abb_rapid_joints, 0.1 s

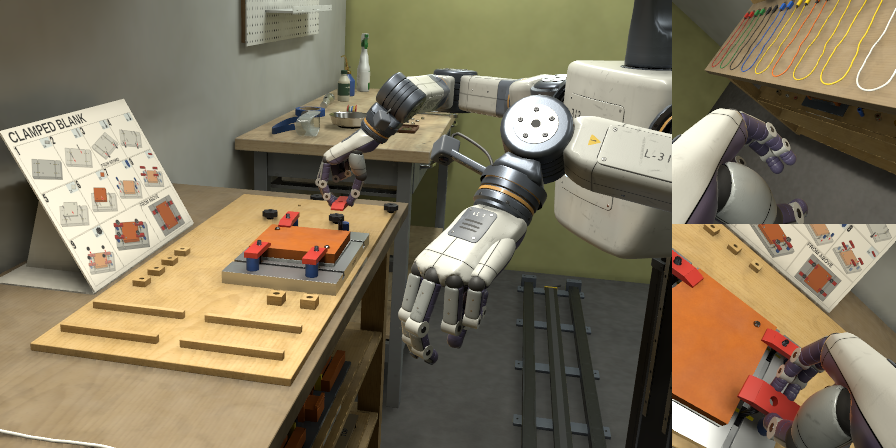R joints 78 79 -76 135 54 -87 80, 447 -328 113, -2 0 -100, 92 -40 -2, 19, tips 16 32 123, 24 66 125, 6 65 125, -10 43 55, -22 42 51. L joints 94 81 -84 120 59 -84 71, 505 413 166, 4 0 -100, -85 -53 -4, 32, tips 15 -23 124, 23 -70 126, 6 -70 125, -10 -40 66, -22 -39 59. Torso joints 665. Base. Camera 752 1081 494, -20 -94 -29, -98 20 3
T_ROB_R: MoveAbsJ [77.8,78.8,-75.7,135.3,54.4,-86.9,79.8], vmax, fine, tool0;
T_ROB_R: g_MoveTo 18.6;
T_ROB_R: Set_thumb [15.9,31.9,123.3];
T_ROB_R: Set_index [23.5,65.6,124.8];
T_ROB_R: Set_middle [6.5,65.4,124.6];
T_ROB_R: Set_ring [-10.0,43.0,55.5];
T_ROB_R: Set_little [-21.9,41.7,50.6];
T_ROB_L: MoveAbsJ [93.6,80.7,-84.1,120.1,58.6,-84.0,71.4], vmax, fine, tool0;
T_ROB_L: g_MoveTo 32.1;
T_ROB_L: Set_thumb [14.8,-23.3,124.5];
T_ROB_L: Set_index [23.5,-70.4,125.8];
T_ROB_L: Set_middle [6.2,-70.3,125.4];
T_ROB_L: Set_ring [-10.0,-40.2,65.7];
T_ROB_L: Set_little [-21.6,-39.4,59.5];
Set_torso [664.5];
Set_base [0.0,0.0,0.0];

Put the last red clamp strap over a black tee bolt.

T_ROB_R: MoveAbsJ [77.6,79.0,-75.7,135.2,54.5,-86.2,79.6], vmax, fine, tool0;
T_ROB_R: g_MoveTo 4.1;
T_ROB_R: Set_thumb [17.7,51.9,115.9];
T_ROB_R: Set_index [22.1,55.1,121.8];
T_ROB_R: Set_middle [5.4,55.0,120.9];
T_ROB_R: Set_ring [-10.3,42.5,55.7];
T_ROB_R: Set_little [-21.3,41.3,50.8];
T_ROB_L: MoveAbsJ [93.5,80.7,-84.1,120.1,58.6,-84.0,71.4], vmax, fine, tool0;
T_ROB_L: g_MoveTo 31.7;
T_ROB_L: Set_thumb [15.0,-23.3,124.5];
T_ROB_L: Set_middle [6.2,-70.3,125.5];
T_ROB_L: Set_ring [-10.0,-40.2,65.8];
T_ROB_L: Set_little [-21.5,-39.6,58.8];
